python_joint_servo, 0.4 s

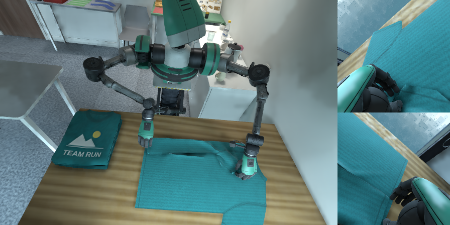R joints 99 50 -103 120 -133 69 -99, 501 -121 70, -1 -1 -100, 100 0 -1, 39, tips 15 20 124, 21 74 125, 4 74 125, -12 75 122, -27 77 109. L joints -60 134 34 74 105 -29 22, 626 375 24, -12 1 -99, -99 -1 12, 15, tips 15 -31 124, 21 -61 125, 4 -61 126, -13 -61 122, -28 -61 109. Torso joints 223. Base. Camera 926 -80 829, -64 6 -76, -2 99 10
right.servo_j([1.730, 0.874, -1.806, 2.090, -2.319, 1.210, -1.734])
right.gripper.move(0.039)
right.move_thumb(0.015, 0.020, 0.124)
right.move_index(0.021, 0.074, 0.125)
right.move_middle(0.004, 0.074, 0.125)
right.move_ring(-0.012, 0.075, 0.122)
right.move_little(-0.027, 0.077, 0.109)
left.servo_j([-1.053, 2.332, 0.597, 1.295, 1.836, -0.503, 0.392])
left.gripper.move(0.015)
left.move_thumb(0.015, -0.031, 0.124)
left.move_index(0.021, -0.061, 0.125)
left.move_middle(0.004, -0.061, 0.126)
left.move_ring(-0.013, -0.061, 0.122)
left.move_little(-0.028, -0.061, 0.109)
torso.move(0.223)
base.move(0.000, 0.000, 0.000)

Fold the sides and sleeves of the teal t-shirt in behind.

right.gripper.move(0.040)
right.move_index(0.021, 0.075, 0.125)
right.move_little(-0.028, 0.077, 0.109)
left.servo_j([-1.010, 2.329, 0.512, 1.360, 1.683, -0.343, 0.562])
left.gripper.move(0.023)
left.move_thumb(0.015, -0.029, 0.124)
left.move_index(0.021, -0.065, 0.125)
left.move_middle(0.004, -0.064, 0.125)
left.move_ring(-0.013, -0.065, 0.122)
left.move_little(-0.028, -0.067, 0.109)
